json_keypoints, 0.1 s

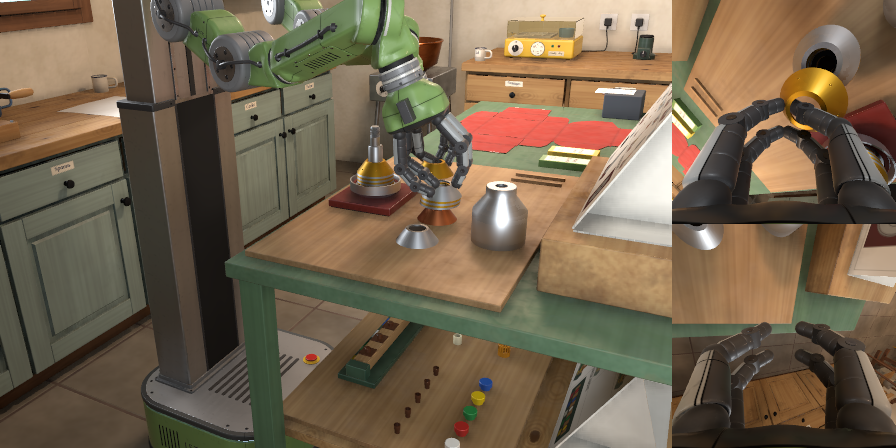R 668 -303 182, 40 7 -92, 90 16 40, 25, tips 18 -21 146, 18 21 147, -18 21 146, -18 -21 147. L 546 12 113, 26 28 -93, -60 -70 -38, 0, tips 19 8 146, 18 -6 146, -18 -6 145, -18 5 145. Base. Camera 974 -1160 481, -46 80 -38, 87 49 -3
{"right": {"points": [620.9, -312.2, 291.5, 648.0, -307.1, 172.5, 688.9, -299.7, 190.9], "thumb": [18.4, -20.8, 146.2], "index": [18.4, 20.7, 146.6], "middle": [-18.4, 20.7, 146.4], "ring": [-18.4, -21.1, 146.5]}, "left": {"points": [515.3, -21.4, 224.0, 539.8, 5.1, 109.2, 551.9, 19.1, 116.7], "thumb": [18.7, 8.0, 146.1], "index": [18.4, -6.2, 145.6], "middle": [-18.4, -5.5, 145.5], "ring": [-18.4, 5.3, 145.3]}, "base": [0.0, 0.0, 0.000]}

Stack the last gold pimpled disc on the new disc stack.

{"right": {"points": [620.6, -310.7, 291.5, 647.6, -306.3, 172.4, 688.9, -298.9, 190.9], "thumb": [18.4, -21.5, 146.3], "index": [18.4, 20.9, 146.6], "middle": [-18.4, 21.0, 146.5], "ring": [-18.4, -21.2, 146.4]}, "left": {"points": [534.9, -50.6, 218.6, 564.6, -25.3, 104.7, 578.5, -13.1, 112.8], "thumb": [18.7, -1.6, 141.8], "index": [18.4, 7.0, 138.5], "middle": [-18.4, 8.4, 138.6], "ring": [-18.4, -8.5, 138.5]}}
